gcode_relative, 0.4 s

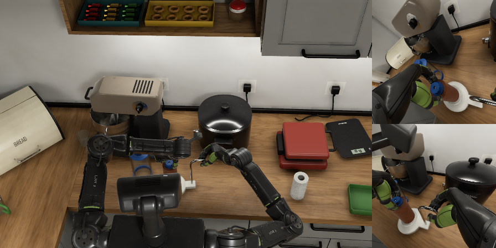R 520 -111 173, -8 64 -76, 99 13 0, 10, tips 15 34 124, 23 60 126, 6 59 125, -10 40 66, -21 39 60. L 504 25 179, 0 1 -100, -68 -74 -1, 38, tips 15 -20 124, 23 -73 125, 7 -73 126, -10 -40 66, -21 -39 59. Camera -603 -194 1637, 67 9 -74, 8 -100 -4

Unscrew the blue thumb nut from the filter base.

T1 G91 G1 X0.0 Y-0.1 Z0.0 A0.0 B0.0 C0.0 S9.9
T2 G91 G1 X-0.8 Y-0.6 Z0.0 A-0.6 B0.4 C-47.2 S38.3
